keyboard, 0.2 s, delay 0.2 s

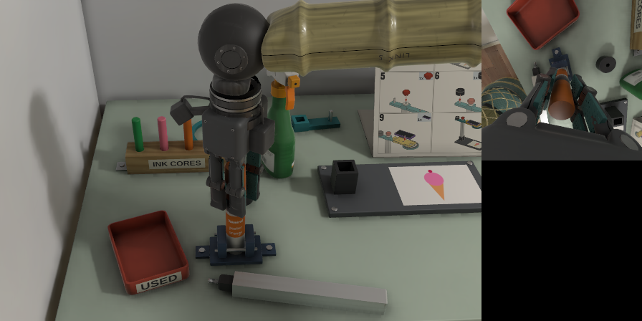R -6 543 614, 0 100 0, 48 0 88, 29. Camera 663, 0 62 78, 100 0 0

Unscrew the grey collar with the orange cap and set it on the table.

> f1 w1 e23 z8
